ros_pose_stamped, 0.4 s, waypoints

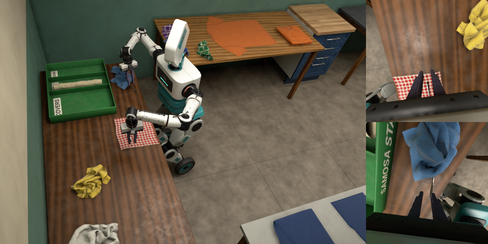R 266 -281 80, 0 26 -96, -100 -1 0, 26. L 531 280 138, 0 0 -100, 97 -25 0, 24. Base. Camera 1013 1286 1606, -44 -51 -74, -84 54 12
right_pose: {position: {x: 0.2664, y: -0.2806, z: 0.0801}, orientation: {x: -0.704, y: 0.698, z: 0.095, w: 0.093}}
right_gripper: {position: 0.0257}
left_pose: {position: {x: 0.5312, y: 0.2799, z: 0.1376}, orientation: {x: -0.789, y: -0.614, z: 0.002, w: 0.000}}
left_gripper: {position: 0.0240}
base: {forward: 0.0000, left: 0.0000, turn_left: 0.000}

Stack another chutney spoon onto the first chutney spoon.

right_pose: {position: {x: 0.2472, y: -0.3094, z: 0.0698}, orientation: {x: -0.704, y: 0.698, z: 0.095, w: 0.091}}
left_pose: {position: {x: 0.5312, y: 0.2799, z: 0.1378}, orientation: {x: -0.789, y: -0.614, z: 0.002, w: 0.000}}
